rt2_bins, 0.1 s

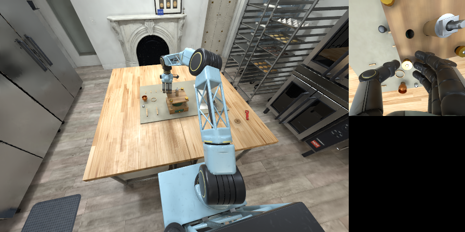R 913 46 1090, 0 0 -100, -96 28 0, 34, tips 0 -30 176, 30 28 178, 0 28 178, -30 28 178. Base. Camera 15 186 1791, 62 -14 -77, -22 -98 0

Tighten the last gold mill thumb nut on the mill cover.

0 128 128 128 128 128 128 211 128 128 128 128 128 128 128 128 128 128 128 128 128 128 128
